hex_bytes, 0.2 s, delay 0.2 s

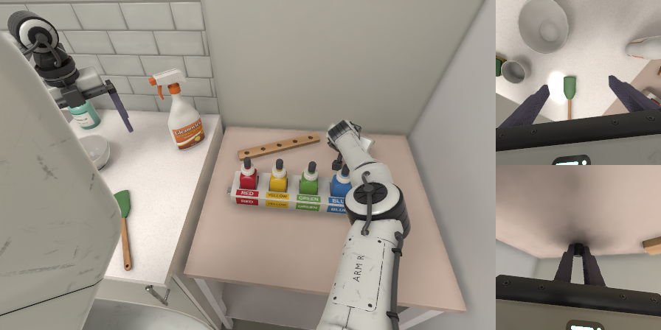R 333 657 649, 44 70 56, -79 0 62, 18. L -397 440 491, 0 100 0, 84 0 55, 128. Base. Camera 1538, -4 76 65, 100 6 0

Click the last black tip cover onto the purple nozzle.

69C7EE67A8487FA848F16800800800800800800000800800800
